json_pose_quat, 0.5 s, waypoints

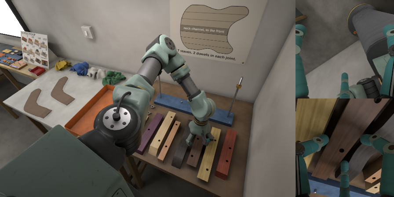R -36 -558 41, 0 0 -100, 99 16 0, 68, tips 0 -42 147, 36 21 146, -36 21 146. L 340 176 532, 0 0 -100, 0 -100 0, 142, tips 0 82 147, 71 -41 147, -71 -41 147. Base. Camera -165 -105 787, 49 -52 -70, -80 -59 -11
{"right": {"position": [-0.036, -0.558, 0.041], "rotation": [0.001, 0.647, 0.763, -0.001], "gripper": 0.068, "thumb": [0.000, -0.042, 0.147], "index": [0.036, 0.021, 0.146], "middle": [-0.036, 0.021, 0.146]}, "left": {"position": [0.340, 0.176, 0.532], "rotation": [0.000, -1.000, 0.000, 0.001], "gripper": 0.142, "thumb": [0.000, 0.082, 0.147], "index": [0.071, -0.041, 0.147], "middle": [-0.071, -0.041, 0.147]}, "base": [0.000, 0.000, 0.000]}

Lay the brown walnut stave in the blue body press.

{"right": {"position": [-0.036, -0.558, 0.029], "rotation": [0.001, 0.647, 0.762, -0.001], "gripper": 0.057, "thumb": [0.000, -0.033, 0.147], "index": [0.029, 0.017, 0.146], "middle": [-0.029, 0.017, 0.146]}, "left": {"rotation": [0.000, -1.000, 0.000, 0.000]}}
